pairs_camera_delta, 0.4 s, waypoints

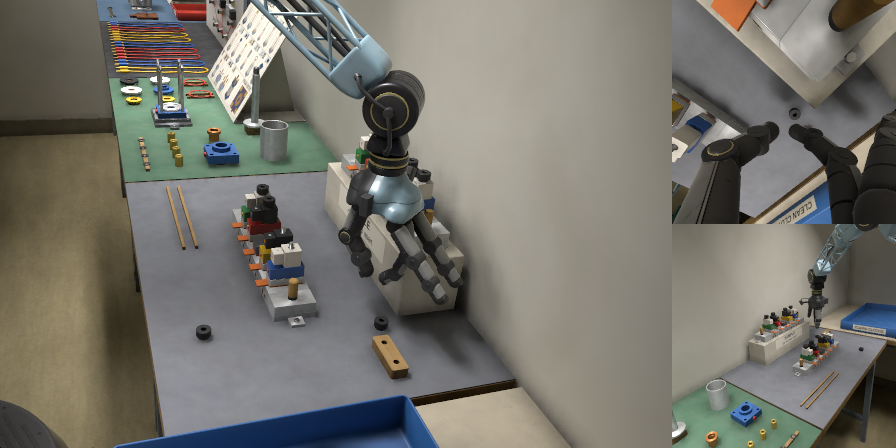R 66 72 1101, -6 89 46, 84 30 -45, 12, tips 0 -19 176, 30 124 158, 0 17 178, -30 125 157. Camera 681, 9 -88 -47

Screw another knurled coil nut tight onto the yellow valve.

position x=+17 y=+30 z=-6 rotation rx=+1.4 ry=-12.2 rz=-7.2 thumb thumb_x=+0 thumb_y=+0 thumb_z=+0 index index_x=+0 index_y=+2 index_z=-2 middle middle_x=+0 middle_y=+0 middle_z=+0 ring ring_x=+0 ring_y=+0 ring_z=+0
